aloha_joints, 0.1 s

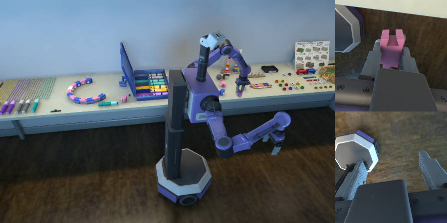R joints 103 102 96 117 43 139 142, 350 -482 250, 0 0 -100, 0 -100 0, 94. L joints 141 -9 -9 102 33 -49 82, 512 263 119, 0 0 -100, 100 -6 0, 34. Torso joints 687. Base. Camera -406 -1269 1234, 14 76 -63, 99 -16 3
[2.458, -0.164, -0.165, 1.773, 0.578, -0.851, 1.435, 0.37, 1.805, 1.787, 1.678, 2.036, 0.749, 2.429, 2.474, 1.00, 0.687, 0.000, 0.000, 0.000]

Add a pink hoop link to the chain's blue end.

[2.462, -0.164, -0.165, 1.778, 0.578, -0.848, 1.433, 0.00, 1.806, 1.791, 1.680, 2.039, 0.749, 2.430, 2.473, 1.00, 0.688, -0.050, 0.000, -0.001]
